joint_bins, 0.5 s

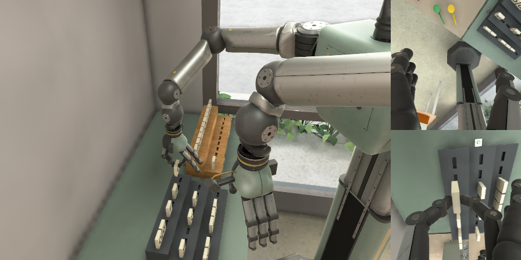R joints 81 52 -103 92 -71 -7 -22, 518 -336 985, -1 -1 -100, -88 48 0, 6, tips 0 -12 144, 23 89 140, 0 11 146, -23 89 140. L joints 135 30 -127 116 -64 29 -100, 478 164 1250, 0 0 -100, 0 -100 0, 126, tips 0 76 145, 23 -74 147, 0 -74 147, -23 -74 147. Torso joints 924. Base. Camera 712 567 1796, -24 -78 -58, -95 31 -2

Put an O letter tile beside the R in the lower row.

133 183 126 183 124 119 126 0 128 128 128 128 126 130 128 128 128 128 126 130 128 128 128 128 128 128 128 255 128 128 128 128 128 128 128 128 128 128 128 128 128 128 128 128
